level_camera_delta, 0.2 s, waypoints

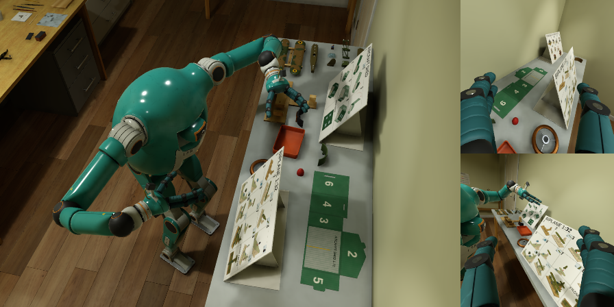R -160 1075 801, 75 7 66, 65 -25 -72, 126, tips 0 -75 146, 12 74 147, -12 74 147. L 189 1073 1131, 27 29 -92, -94 -10 -31, 126, tips 0 75 145, 12 -74 147, -12 -74 147. Base. Camera 1393, -1 76 65, 100 2 0

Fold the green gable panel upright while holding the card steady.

R501500500 L501500500 B518465528
